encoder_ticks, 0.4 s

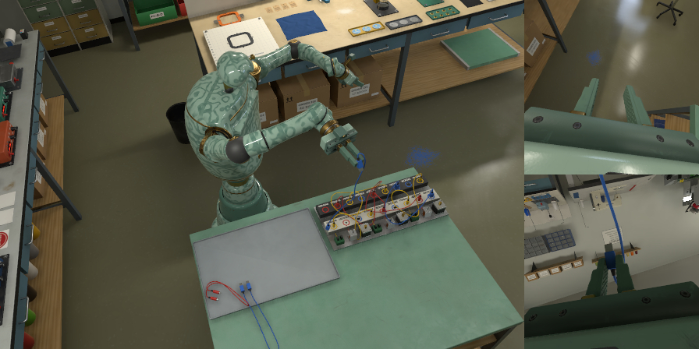R joints 144 36 -121 77 -159 95 -131, 630 -406 617, 72 -67 -17, 68 73 1, 14. L joints 80 64 -69 110 78 -112 114, 549 426 261, 56 45 -69, 61 -79 -2, 40. Torso joints 389. Base. Camera 676 -1312 1640, -24 59 -77, 96 27 -9
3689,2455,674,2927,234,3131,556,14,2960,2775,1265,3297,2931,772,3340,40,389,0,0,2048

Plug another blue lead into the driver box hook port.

3688,2454,674,2925,234,3130,556,0,2960,2775,1265,3296,2931,772,3340,40,389,45,34,2027
